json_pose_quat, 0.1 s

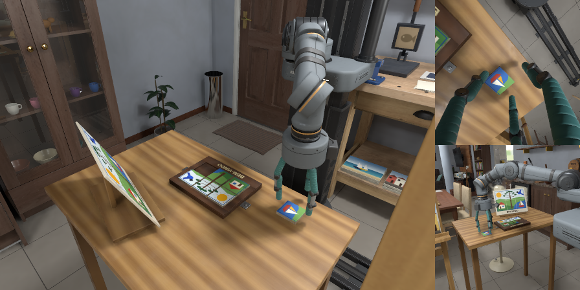R 617 284 43, -10 1 -99, -99 -1 10, 85. Base. Camera 1178 520 555, -62 -59 -52, -68 73 -1
{"arm": {"position": [0.617, 0.284, 0.043], "rotation": [0.033, 0.709, -0.704, -0.040], "gripper": 0.085}, "base": [0.000, 0.000, 0.000]}

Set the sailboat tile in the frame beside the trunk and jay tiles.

{"arm": {"position": [0.619, 0.282, 0.030], "rotation": [0.032, 0.708, -0.704, -0.039]}}
